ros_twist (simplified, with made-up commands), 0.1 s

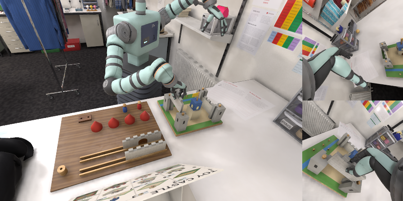R 461 -304 1116, 0 7 -100, 64 77 5, 6, tips 13 29 104, 18 46 105, 4 48 105. L 468 -6 1354, 0 0 -100, -100 0 0, 81, tips 13 10 103, 18 -89 104, 3 -90 105. Base. Camera 666 -845 1567, -42 64 -65, 82 58 4

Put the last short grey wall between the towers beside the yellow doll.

right_twist: {linear: {x: 0.009, y: -0.003, z: -0.025}, angular: {x: 0.00, y: 0.00, z: 0.00}}
right_gripper: {position: 0.000}
right_thumb: {thumb_x: 0.000, thumb_y: 0.010, thumb_z: -0.010}
right_index: {index_x: -0.004, index_y: -0.012, index_z: -0.003}
right_middle: {middle_x: 0.000, middle_y: 0.000, middle_z: 0.000}
left_twist: {linear: {x: 0.000, y: 0.000, z: 0.000}, angular: {x: 0.00, y: 0.00, z: 0.00}}
left_gripper: {position: 0.081}
left_thumb: {thumb_x: 0.000, thumb_y: 0.000, thumb_z: 0.000}
left_index: {index_x: 0.000, index_y: 0.000, index_z: 0.000}
left_middle: {middle_x: 0.000, middle_y: 0.000, middle_z: 0.000}
cmd_vel: {linear: {x: 0.000, y: 0.000}, angular: {z: 0.00}}
